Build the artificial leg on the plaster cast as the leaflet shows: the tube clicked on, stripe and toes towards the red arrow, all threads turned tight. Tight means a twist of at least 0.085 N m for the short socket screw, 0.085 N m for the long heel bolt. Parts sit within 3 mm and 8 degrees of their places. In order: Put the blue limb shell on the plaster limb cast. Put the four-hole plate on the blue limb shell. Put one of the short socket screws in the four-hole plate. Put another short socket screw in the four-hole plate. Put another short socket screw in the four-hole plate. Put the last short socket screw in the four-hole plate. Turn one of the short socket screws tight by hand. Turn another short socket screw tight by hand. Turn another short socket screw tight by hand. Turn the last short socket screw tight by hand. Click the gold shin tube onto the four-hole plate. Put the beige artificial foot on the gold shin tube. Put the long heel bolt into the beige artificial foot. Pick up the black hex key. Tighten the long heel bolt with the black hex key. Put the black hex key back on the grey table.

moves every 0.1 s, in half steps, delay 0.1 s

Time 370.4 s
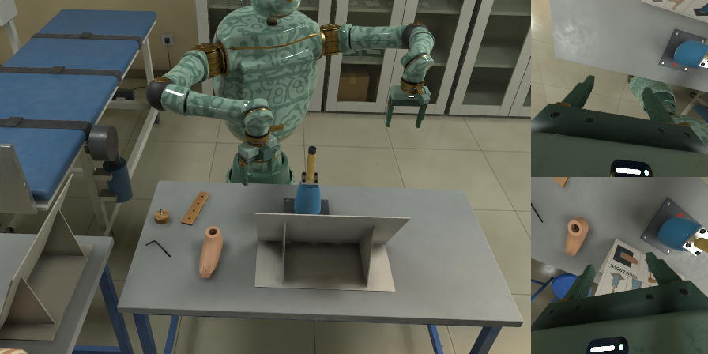C538 R493725532500600500579500561090e426665556 L611703575500600500400500503085e629656645

R409572434500564500500
R411576437500558500500
R416580436500552500500
R420584439498546501500
R431590445498538501500
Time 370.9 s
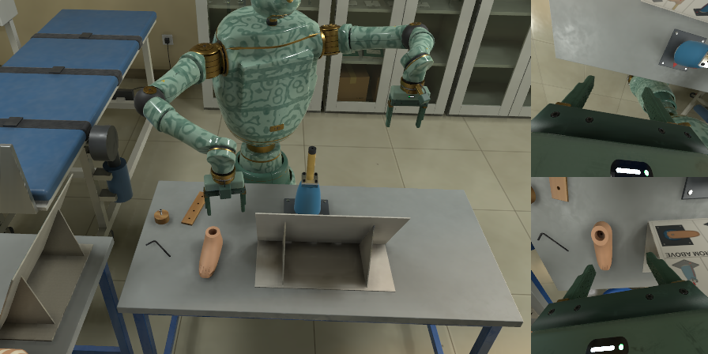C538 R471745515500600501599500512090e416674560 L611703575500600500400500503085e629656645

R444590456497530499500
R464572471497520499500
R482546484497512499500
R496522493
hold
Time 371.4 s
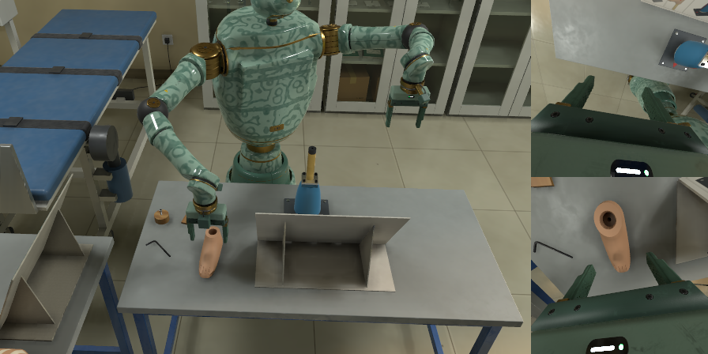C538 R460764506500600500600500491090e417683560 L611703575500600500400500503085e629656645

hold
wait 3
R503498501
hold
hold
hold
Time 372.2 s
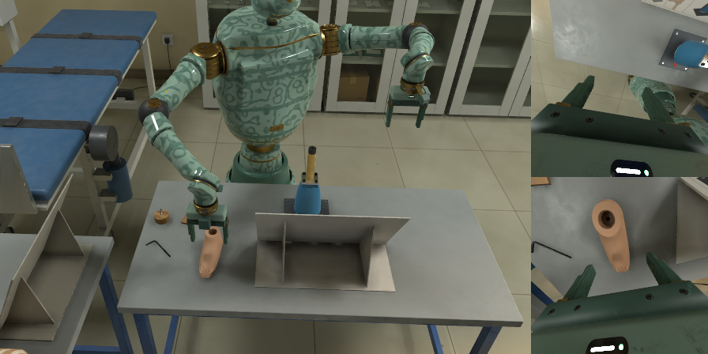C538 R460764506500600500600500491090e417684560 L611703575500600500400500503085e629656645

R499508503
R499522506
R496538508501498502500
R494550509
R496554508500496500500
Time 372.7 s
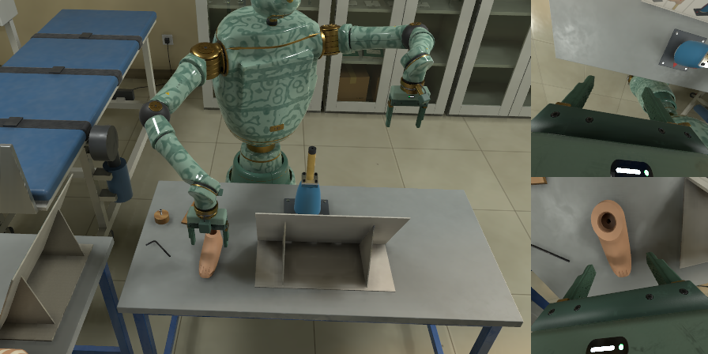C538 R460770507500600501600500492090e418686560 L611703575500600500400500503085e629656645

R498550504
R498544501
R498538501498500501500
R498530501
R498518501
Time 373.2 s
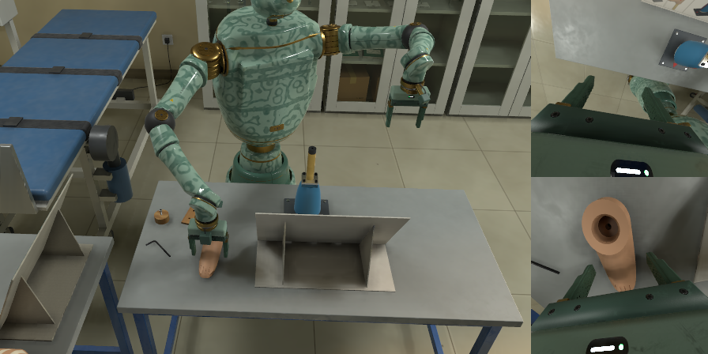C538 R460782508500600500600500493090e421693560 L611703575500600500400500503085e629656645

R500508500
hold
hold
R499500503500500500460
R498500501500500500460
